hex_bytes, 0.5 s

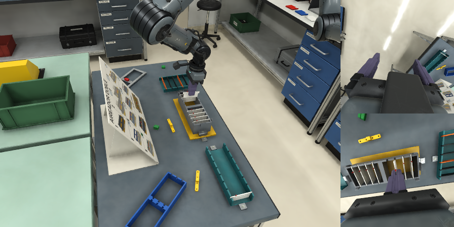R 104 673 886, -11 99 -3, -25 0 97, 2. L 588 477 587, 0 100 0, -83 0 -55, 94. Base. Camera 1631, 1 67 74, 100 -1 0

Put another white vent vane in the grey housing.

7FA7FC89B8028007E3FFF800800800800800800000800800800
